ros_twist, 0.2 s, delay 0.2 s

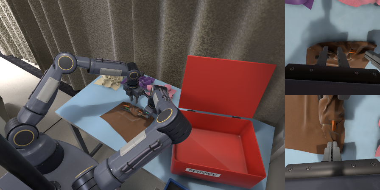R 540 -129 38, 0 26 -97, 100 0 0, 1. L 572 -12 68, 1 -1 -100, -11 -99 1, 24. Base. Camera -18 -448 868, 59 37 -72, 54 -84 0

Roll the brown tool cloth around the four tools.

right_twist: {linear: {x: 0.000, y: 0.000, z: 0.000}, angular: {x: 0.00, y: 0.00, z: 0.00}}
right_gripper: {position: 0.000}
left_twist: {linear: {x: -0.016, y: 0.012, z: 0.008}, angular: {x: -0.02, y: -0.05, z: -0.65}}
left_gripper: {position: 0.024}
cmd_vel: {linear: {x: 0.000, y: 0.000}, angular: {z: 0.00}}
